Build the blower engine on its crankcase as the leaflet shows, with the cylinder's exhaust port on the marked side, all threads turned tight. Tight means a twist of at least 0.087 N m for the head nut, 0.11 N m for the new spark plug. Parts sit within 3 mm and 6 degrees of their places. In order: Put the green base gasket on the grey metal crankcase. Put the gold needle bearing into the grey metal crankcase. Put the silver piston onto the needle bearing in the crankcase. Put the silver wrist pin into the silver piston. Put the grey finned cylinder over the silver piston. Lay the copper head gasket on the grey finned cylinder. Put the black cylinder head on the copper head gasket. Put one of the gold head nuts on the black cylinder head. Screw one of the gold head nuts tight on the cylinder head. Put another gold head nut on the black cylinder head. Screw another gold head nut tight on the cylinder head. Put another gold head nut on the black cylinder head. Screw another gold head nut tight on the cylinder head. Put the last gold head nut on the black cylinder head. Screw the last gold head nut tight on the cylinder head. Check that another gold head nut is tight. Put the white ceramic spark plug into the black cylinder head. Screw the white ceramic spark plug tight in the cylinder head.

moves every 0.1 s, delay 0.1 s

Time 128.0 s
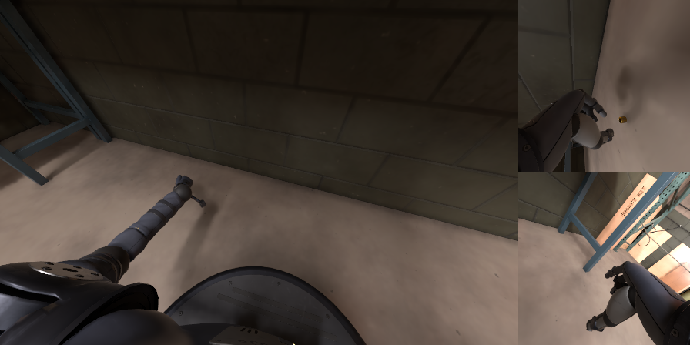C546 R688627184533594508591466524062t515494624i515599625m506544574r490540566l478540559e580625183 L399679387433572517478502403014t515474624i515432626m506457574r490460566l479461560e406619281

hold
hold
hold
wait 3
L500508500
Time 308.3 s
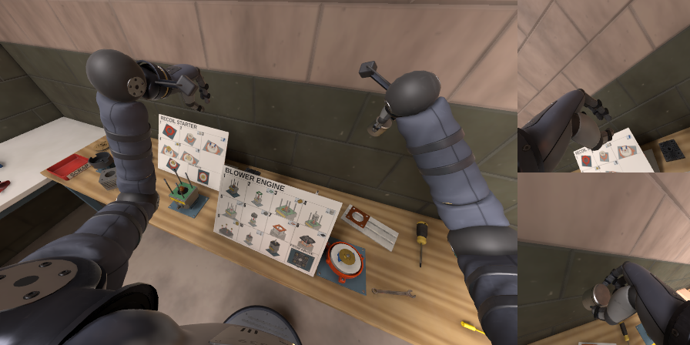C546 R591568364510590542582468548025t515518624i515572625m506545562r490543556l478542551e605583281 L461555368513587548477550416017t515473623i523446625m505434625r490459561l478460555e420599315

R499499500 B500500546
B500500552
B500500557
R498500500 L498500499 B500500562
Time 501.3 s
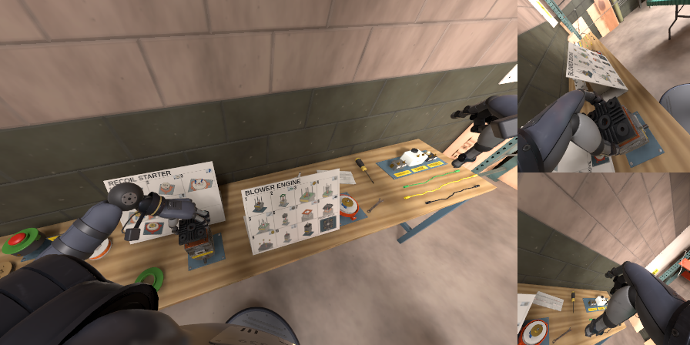C546 R606555328513587548523450584070t515487623i515601625m506543574r490540566l478539559e639560226 L443641317503600496405501469082t515501625i524404625m506404625r490457556l478458551e382604246

L500504500
L500504499
L500503499
L500503500
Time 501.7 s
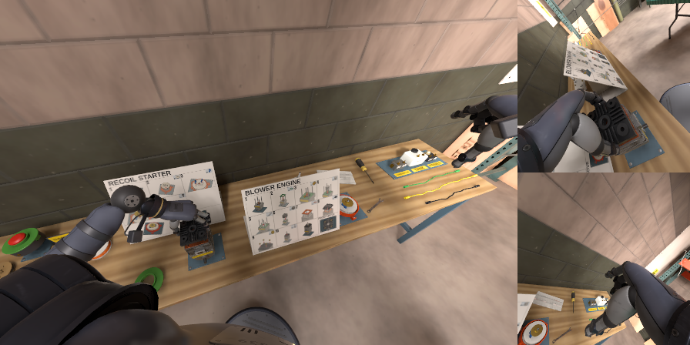C546 R606555328513587548523450584070t515487623i515601625m506543574r490540566l478539559e639560226 L443644317503600496405501469082t515501625i524404625m506404625r490457556l478458551e382605245

hold
hold
Lt502463497i499521500
hold
hold
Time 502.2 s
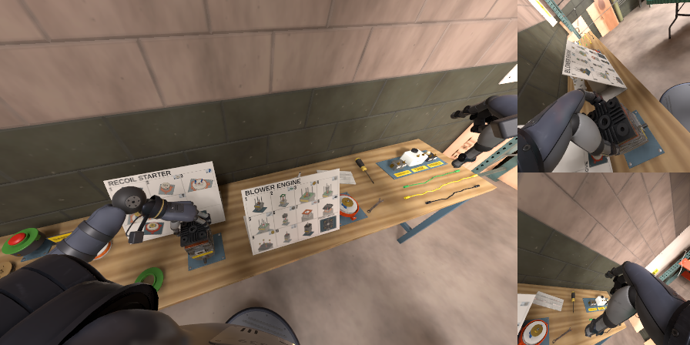C546 R606555328513587548523450584070t515487623i515601625m506543574r490540566l478539559e639560226 L443645317503600496405501469082t515501625i524404625m506404625r490457556l478458551e383605245

hold
hold
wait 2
L500505499
L500511499
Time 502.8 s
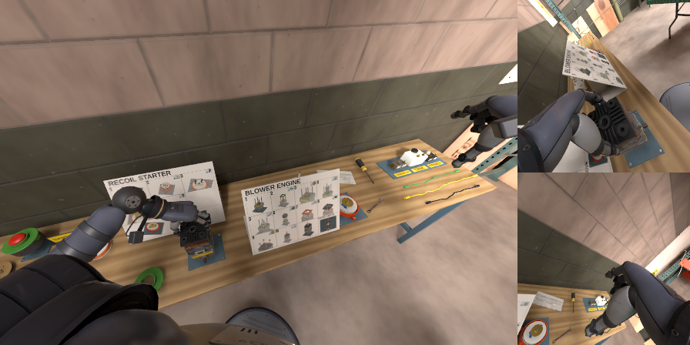C546 R606555328513587548523450584070t515487623i515601625m506543574r490540566l478539559e639560226 L443645317503600496405501469082t515502624i524405625m507405626r490457556l478458551e383605245

L500512500
L500509500
L500506500
L500505500
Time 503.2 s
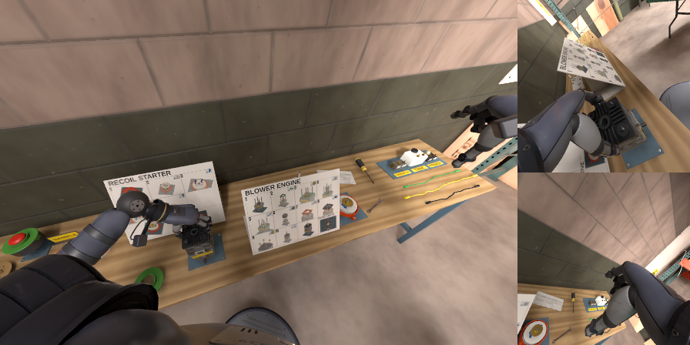C546 R606555328513587548523450584070t515487623i515601625m506543574r490540566l478539559e639560226 L443650317503600496405501469082t515502624i524405625m507405626r490457556l478458551e384606244

hold
Lt503462497m499518499
hold
hold
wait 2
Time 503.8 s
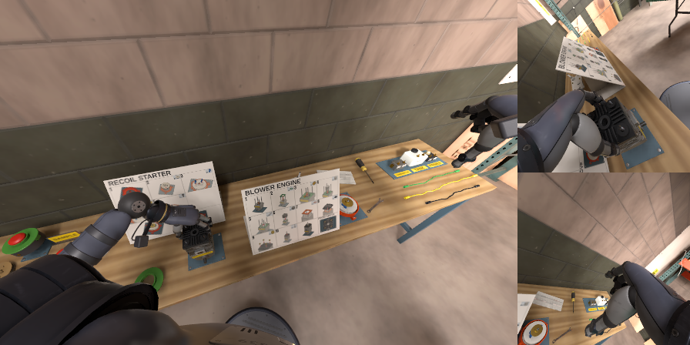C546 R606555328513587548523450584070t515487623i515601625m506543574r490540566l478539559e639560226 L443651317502600496405501469082t515502624i524405625m506405626r490457556l478458551e384607244

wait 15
L500501500t503466499i499518501m500517499
Lt501484501i499508501m500508500
Lt500501500i500499500m500499500
Lt500502500i500498500m500498500
Lt500502500i500497500m500497500
Lt500503500i500496500m500496500
Lt500508499i500491499m500492500r500501502l500501502
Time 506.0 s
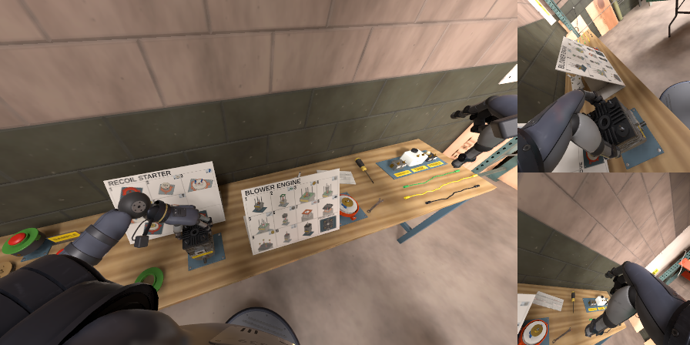C546 R606555328513587548523450584070t515487623i515601625m506543574r490540566l478539559e639560226 L443651317502600496405501469087t515505624i524402625m506402626r490457556l478458551e384607244

Li500493499r500502506l500501503
Lm500495500r500501504l501503504
Lr500503504l501501505
Lr500502504l500500503
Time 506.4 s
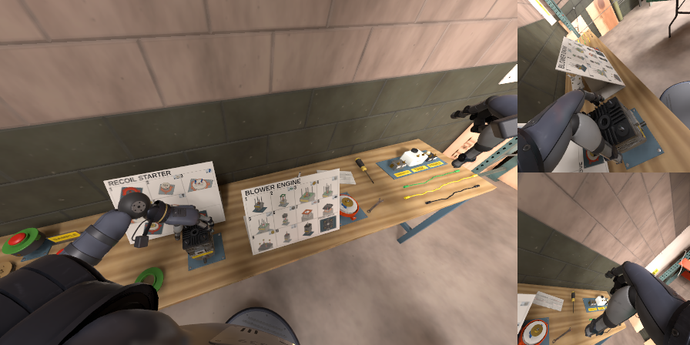C546 R606555328513587548523450584070t515487623i515601625m506543574r490540566l478539559e639560226 L443651317503600496405501469096t515512623i524394624m506395626r490459560l478460554e384607244

Ll500500503
hold
Lr500500502
Ll501500501
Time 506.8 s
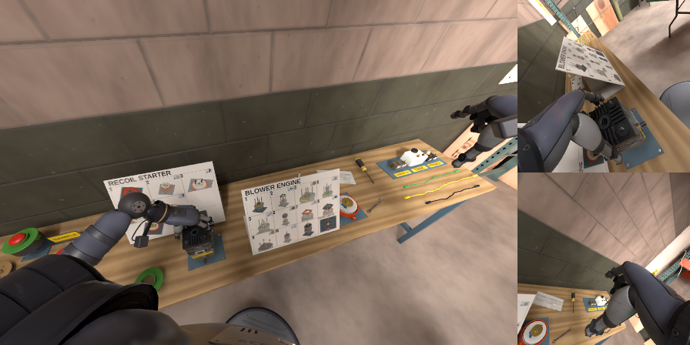C546 R606555328513587548523450584070t515487623i515601625m506543574r490540566l478539559e639560226 L443651317503600496405501469096t515513623i524394624m506394626r490461565l478461558e384607244

Lr500499501
Lr500499501l500500501
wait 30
L500489499
L500478499
L500471500
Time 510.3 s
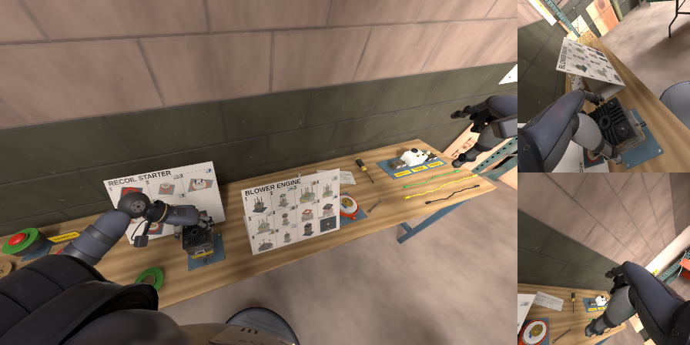C546 R606555328513587548523450584070t515487623i515601625m506543574r490540566l478539559e639560226 L443649317503600496405501469096t515513623i524394624m506394626r490460566l478461560e383606244

L500467503501498500500
L501461514506493500500
L502458526512489499500
L502456532514486498500
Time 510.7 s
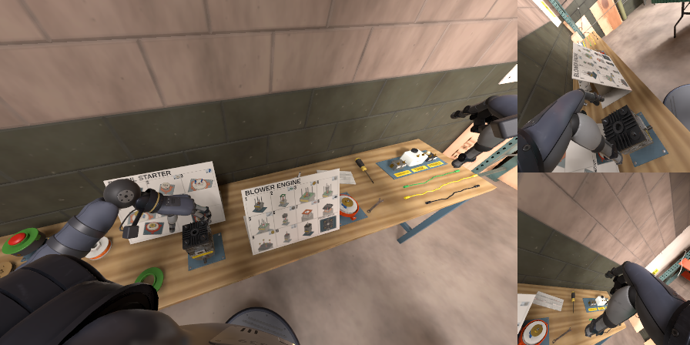C546 R606555328513587548523450584070t515487623i515601625m506543574r490540566l478539559e639560226 L443635320503600500407503464096t515513623i524394624m506394626r490460566l478461560e381603247

L502455534512485498500
L503454535510485498500e500498529
L504453535509484497500e499494533
L506452533507484495500
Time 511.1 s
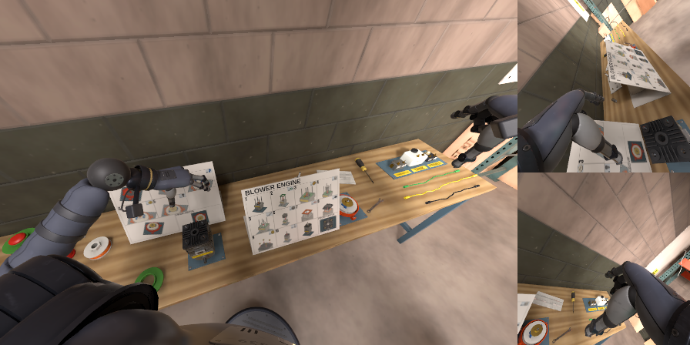C546 R606555328513587548523450584070t515487623i515601625m506543574r490540566l478539559e639560226 L444615336503598519417513446096t515513623i524394624m506394626r490460566l478461560e381603256

L507451530506484494500
L507449527505484494500
L508448525504484492500
L509448524504485490500
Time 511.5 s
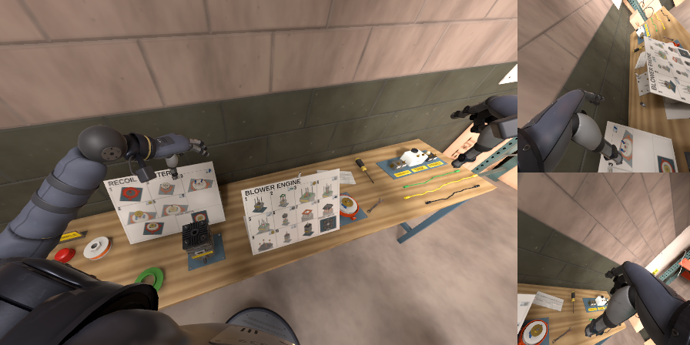C546 R606555328513587548523450584070t515487623i515601625m506543574r490540566l478539559e639560226 L447593350504595529434525429096t515513623i524394624m506394626r490460566l478461560e379594273

L509449524504485489500
L508452522505486489500e505477529
L507457519506488489500
L506467514506491490500
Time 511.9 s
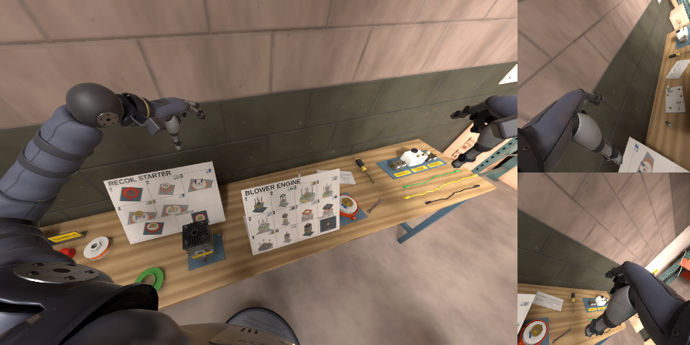C546 R606555328513587548523450584070t515487623i515601625m506543574r490540566l478539559e639560226 L451570360511592537456538418096t515513623i524394624m506394626r490460566l478461560e378580287

L504478510504494493500
L502489505502497497500
L501496501501499499500
hold
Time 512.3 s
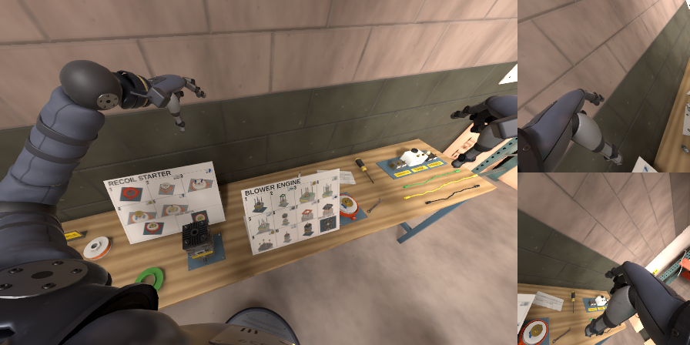C546 R606555328513587548523450584070t515487623i515601625m506543574r490540566l478539559e639560226 L453560365516589543469546417096t515513623i524394624m506394626r490460566l478461560e382579294

hold
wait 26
L499500500
B500500501
B500500505
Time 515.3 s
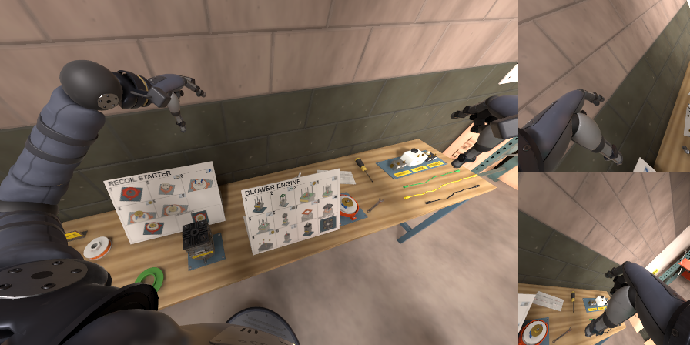C546 R606555328513587548523450584070t515487623i515601625m506543574r490540566l478539559e639560226 L453560365517588544469547417096t515513623i524394624m506394626r490460566l478461560e382579294

B500500511
B500500517
B500500522
R498500501 L498500500 B500500526
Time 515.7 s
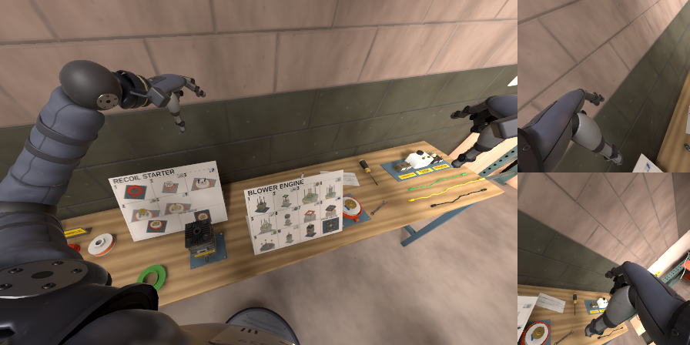C546 R606555328513587548523450584070t515487623i515601625m506543574r490540566l478539559e639560226 L453560365517588544469547417096t515513623i524394624m506394626r490460566l478461560e382579294

B500500531
B500500536
B500500541
B500500545
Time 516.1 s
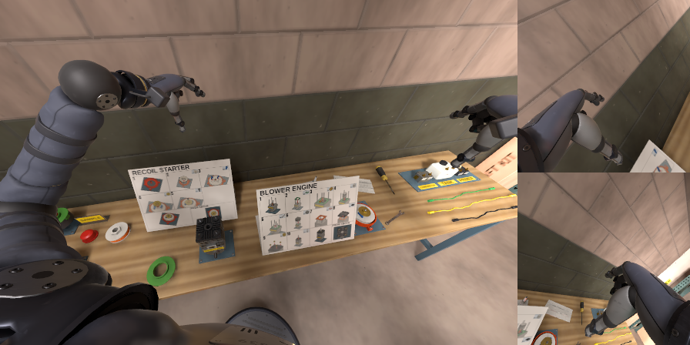C546 R606555328513587548523450584070t515487623i515601625m506543574r490540566l478539559e639560226 L452560365517588544469547417096t515513623i524394624m506394626r490460566l478461560e382579293

R499499500 L499500499 B500500549
B500500553
B500500558
R499500500 B500500561
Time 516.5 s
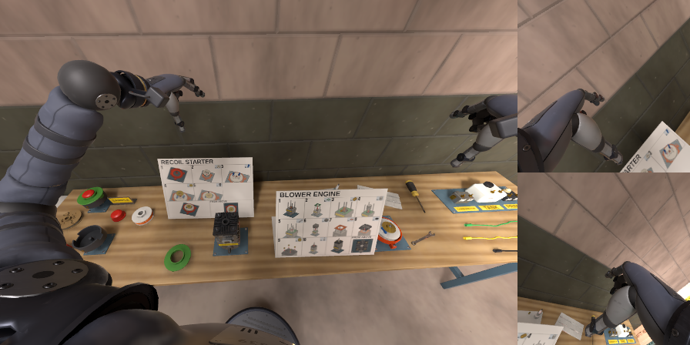C546 R606555328513587548523450584070t515487623i515601625m506543574r490540566l478539559e639560226 L452560365517588544469547417096t515513623i524394624m506394626r490460566l478461560e382579293

L499500500500499500500 B500500565
B500500568
B500500571
B500500573
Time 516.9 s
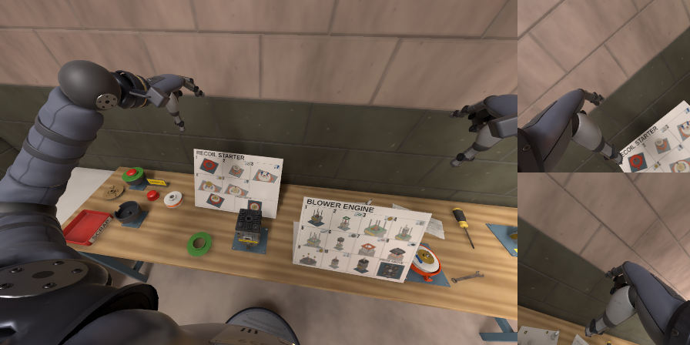C546 R605555328513587548523450584070t515487623i515601625m506543574r490540566l478539559e639560227 L452560365516588544470547417096t515513623i524394624m506394626r490460566l478461560e382579293

B500500576
B500500578
B500500580
R499500500 B500500582
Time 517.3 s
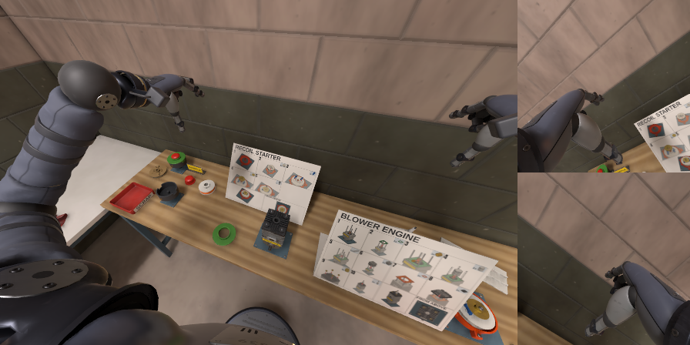C546 R605555328513587548523450584070t515487623i515601625m506543574r490540566l478539559e639560226 L452560365516588544470547417096t515513623i524394624m506394626r490460566l478461560e382579293

B500500584
L499500499 B500500584
R500499500 B500500585
B500500586
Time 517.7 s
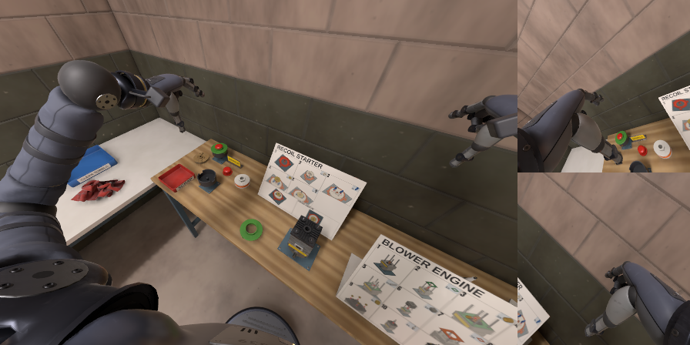C546 R605555328513587548523450584070t515487623i515601625m506543574r490540566l478539559e639560227 L452560365516588544470547417096t515513623i524394624m506394626r490460566l478461560e382579293

B500500586
B500500585
B500500584
B500500584
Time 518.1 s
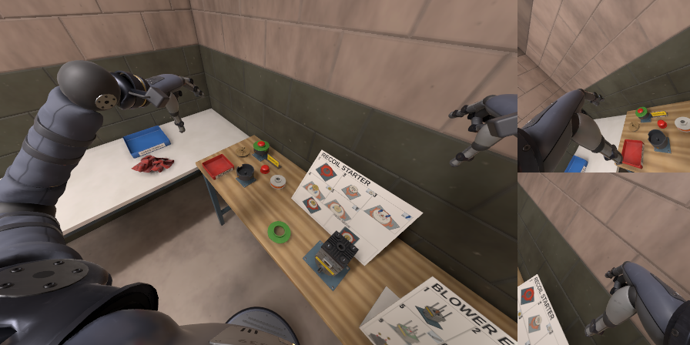C546 R605555328513587548523450584070t515487623i515601625m506543574r490540566l478539559e639560227 L452560365516588544470547417096t515513623i524394624m506394626r490460566l478461560e382579293

B500500583
B500500581
B500500579
R500500499 B500500577
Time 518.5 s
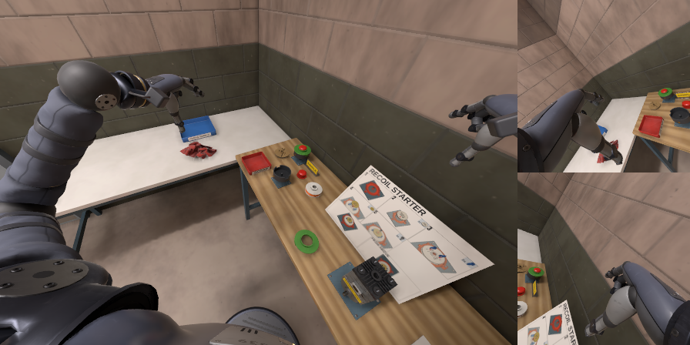C546 R605555328513587548523450584070t515487623i515601625m506543574r490540566l478539559e639560227 L452560365516588544470547417096t515513623i524394624m506394626r490460566l478461560e382579293

B500500575
B500500572
B500500569
B500500566
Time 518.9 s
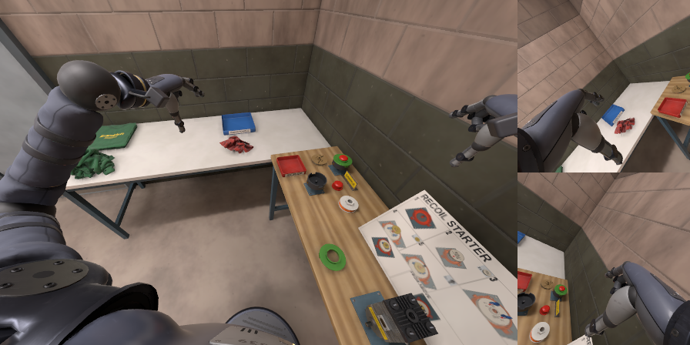C546 R605555328513587548523450584070t515487623i515601625m506543574r490540566l478539559e639560227 L452560365516588544470547417096t515513623i524394624m506394626r490460566l478461560e382579293

L501500500 B500500562
B500500558
R501500499 B500500555
B500500551
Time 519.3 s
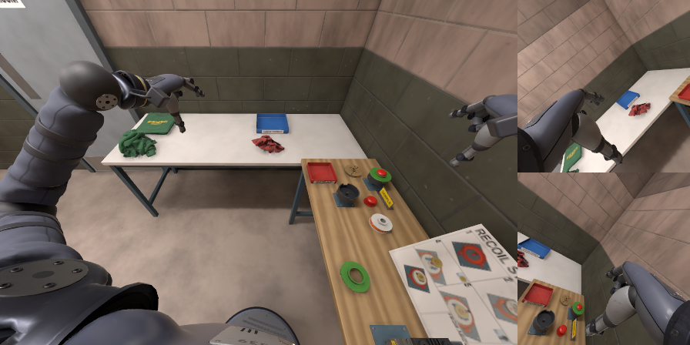C546 R605555328513587548523450584070t515487623i515601625m506543574r490540566l478539559e639560227 L452560365516588544470547417096t515513623i524394624m506394626r490460566l478461560e382579293

B500500547
B500500542
B500500537
R501500499 L501500500 B500500532
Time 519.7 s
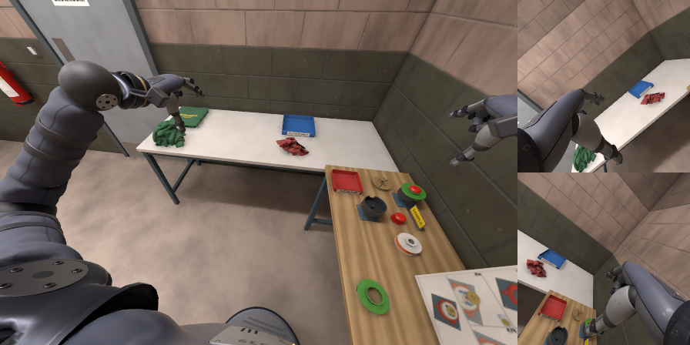C546 R606555328513587548523450584070t515487623i515601625m506543574r490540566l478539559e639560227 L452560365516588544470547417096t515513623i524394624m506394626r490460566l478461560e382579293

B500500528
B500500523
L501499499 B500500518
R501500499 L502499500500501500500 B500500513
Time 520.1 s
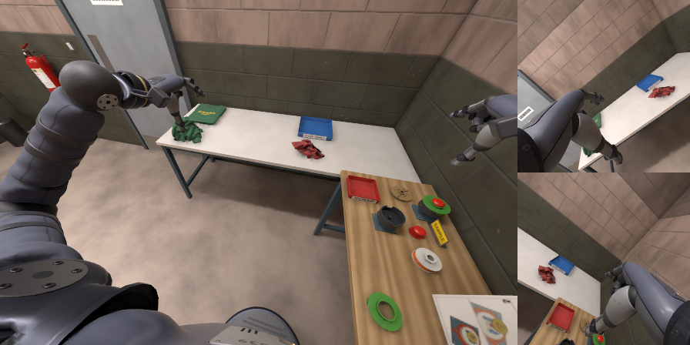C546 R606555328513587548523450584070t515487623i515601625m506543574r490540566l478539559e639560226 L452560365516588544470547417096t515513623i524394624m506394626r490460566l478461560e382579293

L501500500 B500500508
hold
hold
hold
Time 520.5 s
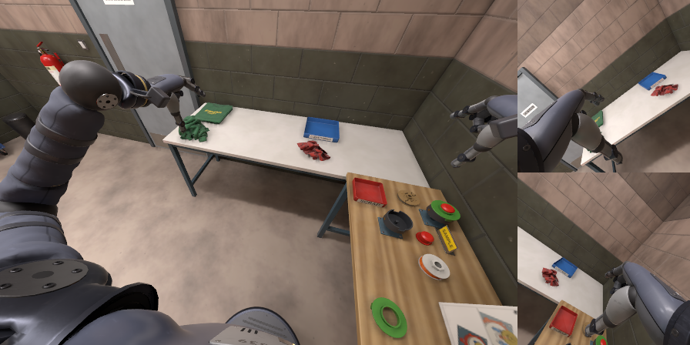C546 R606555328513587548523450584070t515487623i515601625m506543574r490540566l478539559e639560226 L453560365517588544469547417096t515513623i524394624m506394626r490460566l478461560e382579293

hold
hold
hold
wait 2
B498500501
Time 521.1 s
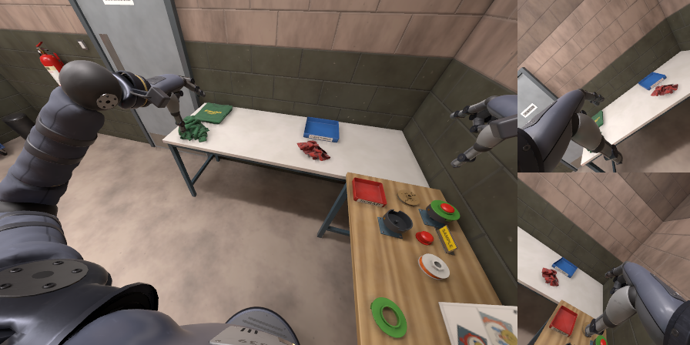C546 R606555328513587548523450584070t515487623i515601625m506543574r490540566l478539559e639560226 L453560365517588544469547417096t515513623i524394624m506394626r490460566l478461560e382579293

B493500501
B486500500
B480500499
B474500499
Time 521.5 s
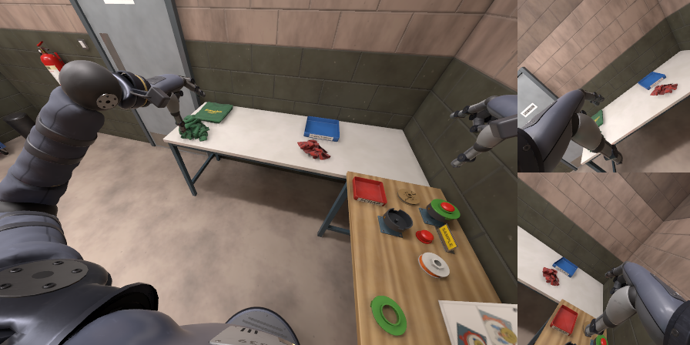C547 R606556328513587548523450584070t515487623i515601625m506543574r490540566l478539559e638560225 L453560365517589543469546417096t515513623i524394624m506394626r490460566l478461560e382579292

B467500500
B461500500
B457500500
B452500499
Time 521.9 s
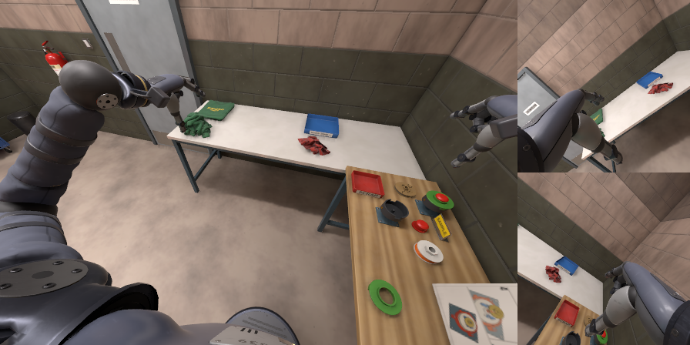C546 R606555328513587548523450584070t515487623i515601625m506543574r490540566l478539559e639560225 L453560365517588544469547417096t515513623i524394624m506394626r490460566l478461560e382579293

B447500499
B443500499
B439500499
B436500499
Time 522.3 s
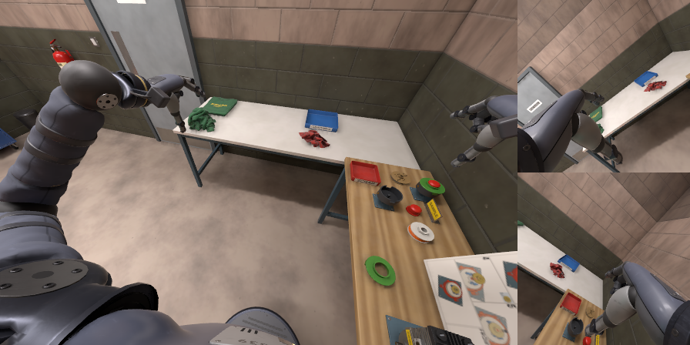C546 R606555328513587548523450584070t515487623i515601625m506543574r490540566l478539559e639560225 L453560365517588544469547417096t515513623i524394624m506394626r490460566l478461560e382579293

B433500499
B431500499
B429500499
B429500499
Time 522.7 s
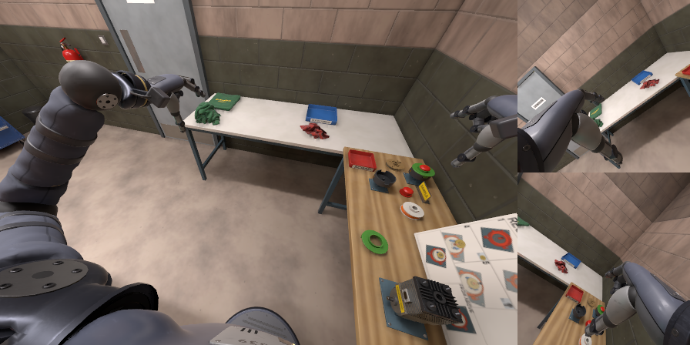C546 R606555328513587548523450584070t515487623i515601625m506543574r490540566l478539559e639560226 L453560365517588544469547417096t515513623i524394624m506394626r490460566l478461560e382579293

B428500499
B428500499
B429500498
B431500498
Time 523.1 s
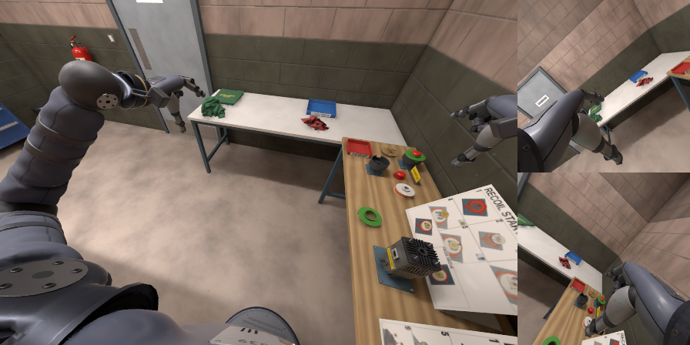C546 R606555328513587548523450584070t515487623i515601625m506543574r490540566l478539559e639560226 L453560365517588544469547417096t515513623i524394624m506394626r490460566l478461560e382579293

B433500499
B435500499
B438500499
B442500499
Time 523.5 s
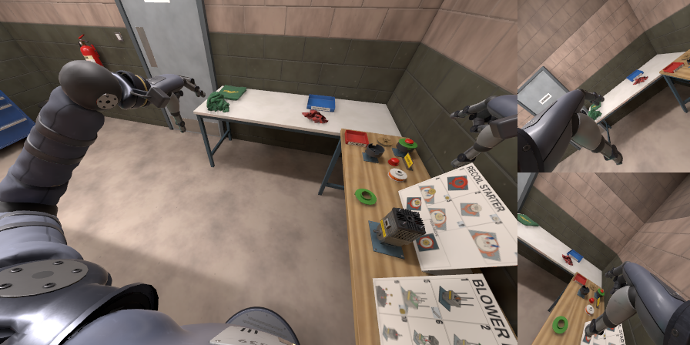C546 R606555328513587548523450584070t515487623i515601625m506543574r490540566l478539559e639560226 L453560365517588544469547417096t515513623i524394624m506394626r490460566l478461560e382579294

B446500499
B451500499
B456500500
B461500500
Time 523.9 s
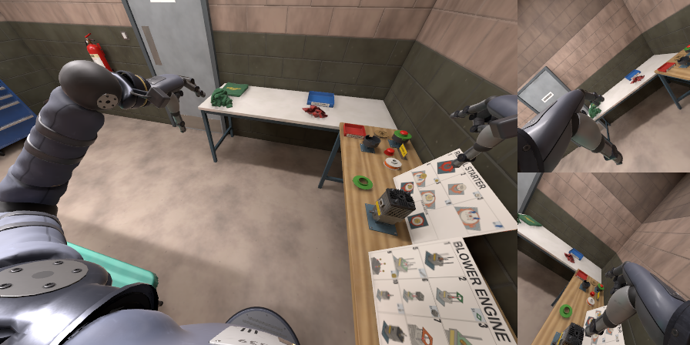C546 R606555328513587548523450583070t515487623i515601625m506543574r490540566l478539559e639560227 L453560365517588544469547417096t515513623i524394624m506394626r490460566l478461560e382579294

B466500500
B472500499
B478500499
B484500500
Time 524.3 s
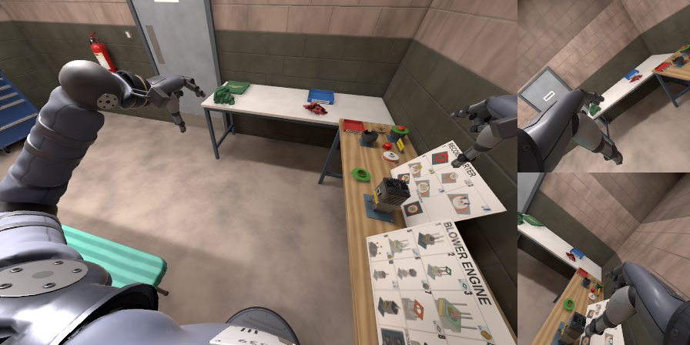C546 R606555328513587548523450583070t515487623i515601625m506543574r490540566l478539559e639560227 L453560365517588544469547417096t515513623i524394624m506394626r490460566l478461560e382579294

B491500500
B497500498
B500500488
B501500471
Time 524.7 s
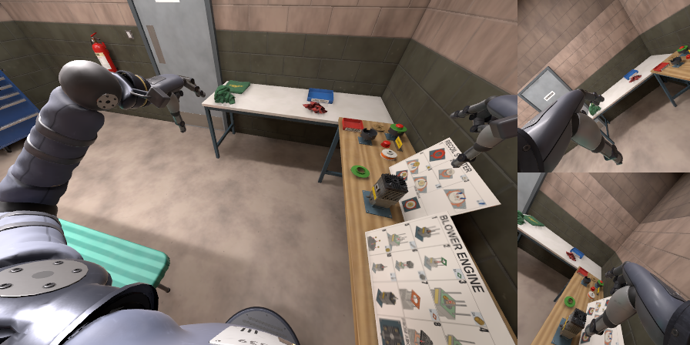C546 R606555328513587548523450583070t515487623i515601625m506543574r490540566l478539559e639560227 L453560365517588544469547417096t515513623i524394624m506394626r490460566l478461560e382579294

R502500499 L502500500 B500500453
L504499498 B500500442
B500500438
R502500498 B500500441
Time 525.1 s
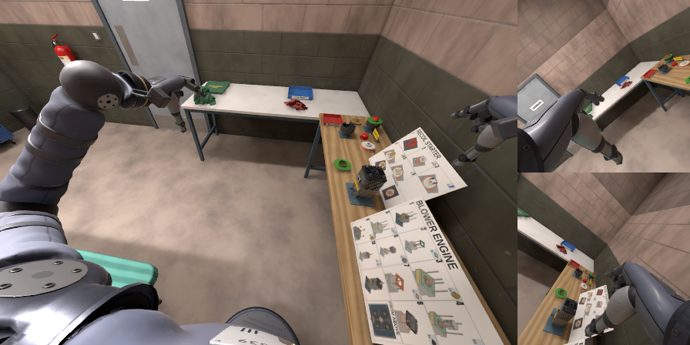C546 R606555328513587548523450584070t515487623i515601625m506543574r490540566l478539559e639560225 L453560365517588544469547417096t515513623i524394624m506394626r490460566l478461560e383579293

B500500451
B500500465
L497500501 B500500483
R497499501 L497500500
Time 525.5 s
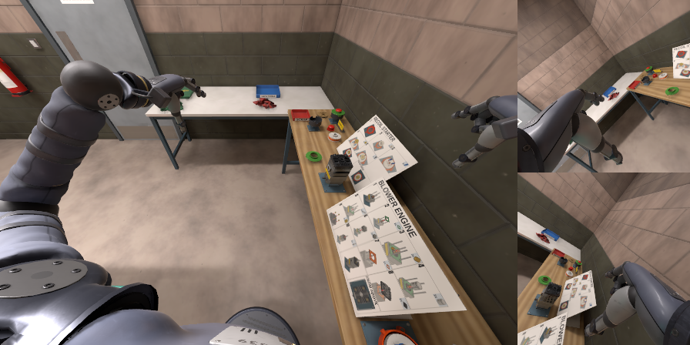C546 R606555328513587548523450584070t515487623i515601625m506543574r490540566l478539559e638560225 L453560365516588544469547417096t515513623i524394624m506394626r490460566l478461560e382579294

R497500501
hold
R500500500 L500500500
hold
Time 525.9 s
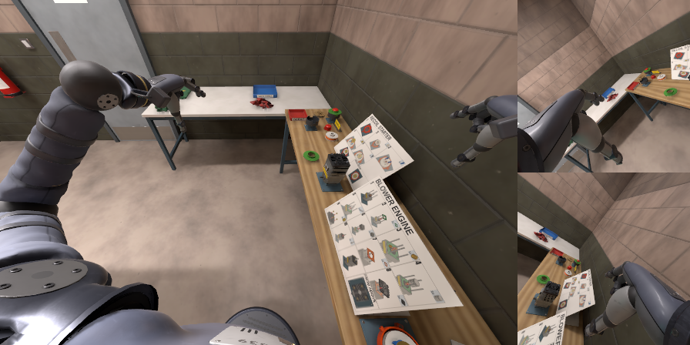C546 R606555328513587548523450584070t515487623i515601625m506543574r490540566l478539559e639560226 L453560365517588544469547417096t515513623i524394624m506394626r490460566l478461560e382579294

hold
hold
L499500500
hold
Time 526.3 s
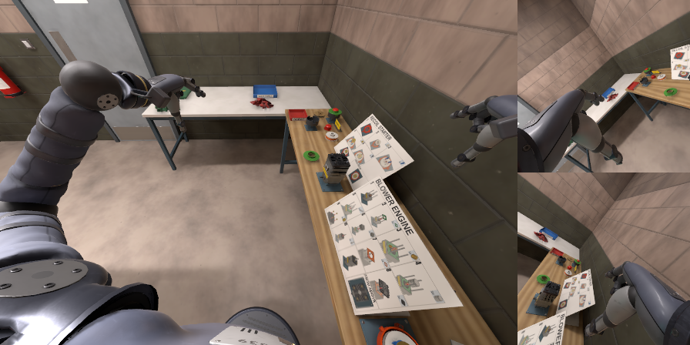C546 R606555328513587548523450584070t515487623i515601625m506543574r490540566l478539559e639560226 L453560365517588544469547417096t515513623i524394624m506394626r490460566l478461560e382579294

hold
hold
hold
hold
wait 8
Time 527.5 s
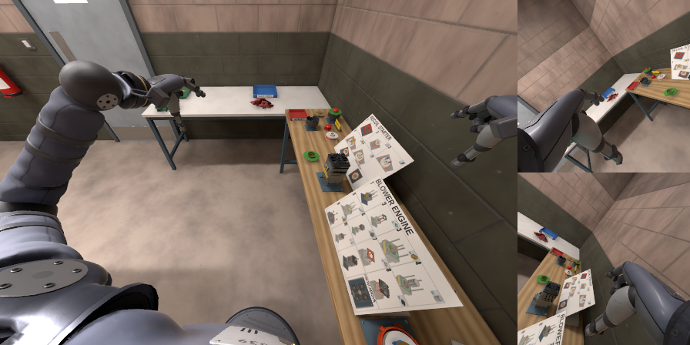C546 R606555328513587548523450584070t515487623i515601625m506543574r490540566l478539559e639560226 L453560365517588544469547417096t515513623i524394624m506394626r490460566l478461560e382579293

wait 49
R501501500t501503501i500501500
R507508499498499500500t501515502i500492500
R515517497496498500500t500517500i500489500
R523527495495496501500t500515497i500489498
R529534494494495501500t500510491i500489489
